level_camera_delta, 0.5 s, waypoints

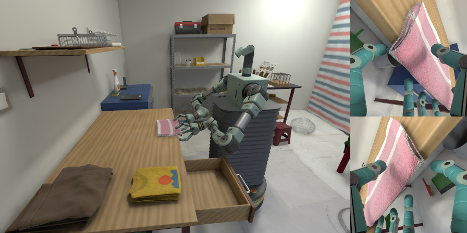R 8 610 1261, -92 34 -21, 33 94 8, 81, tips 0 -49 147, 42 24 146, -42 24 147. L 24 608 1106, -94 34 2, -34 -94 1, 81, tips 0 49 147, 41 -24 147, -42 -25 147. Base. Camera 1379, 0 39 92, 100 1 0

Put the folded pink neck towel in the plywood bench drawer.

R500486500500500500490t500504500i495498500m505497500 L500486500500500500490t500496499i495502499m504503499 B500500500
